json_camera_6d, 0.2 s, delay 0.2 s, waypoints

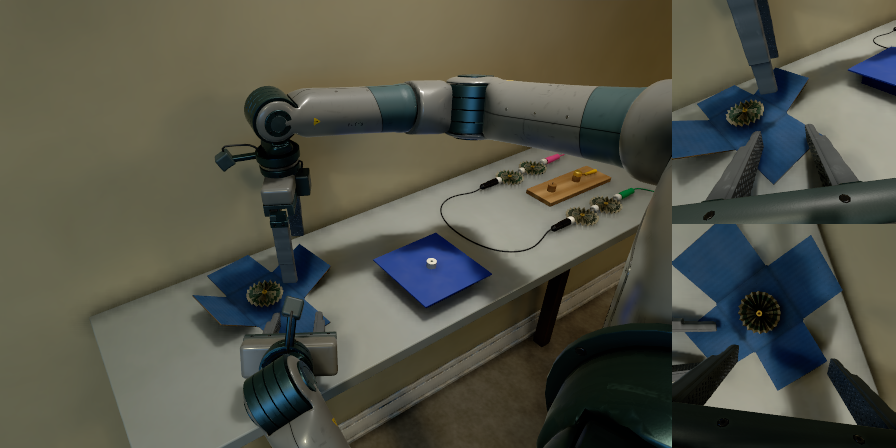R -75 48 933, 8 82 57, 3 -57 82, 122. L -63 160 863, 0 -14 99, 100 -3 -1, 58. Base. Camera 640, -3 -82 -57
{"right": {"position": [-0.075, 0.048, 0.933], "rotation": [-0.996, 0.046, 0.075, 0.035, -0.570, 0.821], "gripper": 0.122}, "left": {"position": [-0.063, 0.160, 0.863], "rotation": [-0.035, -0.989, -0.140, 0.999, -0.035, -0.007], "gripper": 0.058}, "base": [0.000, 0.000, 0.000]}

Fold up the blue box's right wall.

{"right": {"position": [-0.080, 0.051, 0.931], "rotation": [-0.872, -0.244, 0.424, 0.488, -0.484, 0.726], "gripper": 0.127}, "left": {"position": [-0.063, 0.166, 0.866], "rotation": [-0.034, -0.991, -0.129, 0.999, -0.033, -0.009], "gripper": 0.058}, "base": [0.000, 0.000, 0.000]}
